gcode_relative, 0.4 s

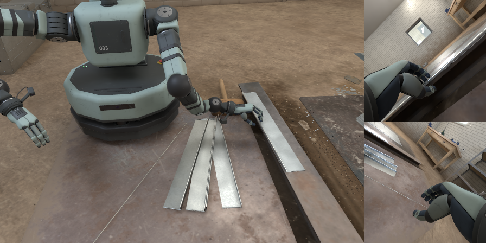R 499 -199 259, 10 28 -96, 71 65 26, 36, tips 13 15 104, 18 63 105, 3 64 105, -10 65 102. L 234 584 80, 20 62 -76, -2 -77 -64, 23, tips 13 -22 105, 18 -58 106, 3 -57 105, -10 -56 102. Camera 1231 201 797, -82 5 -57, 8 100 -3

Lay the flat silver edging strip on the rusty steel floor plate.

T1 G91 G1 X0.0 Y0.0 Z0.0 A0.0 B0.0 C0.0 S35.5
T2 G91 G1 X-0.2 Y-0.1 Z-1.7 A8.3 B-1.4 C-1.3 S22.3
T2 M100 (thumb) 0.1 -1.8 0.0
T2 M100 (index) -0.2 1.7 0.1
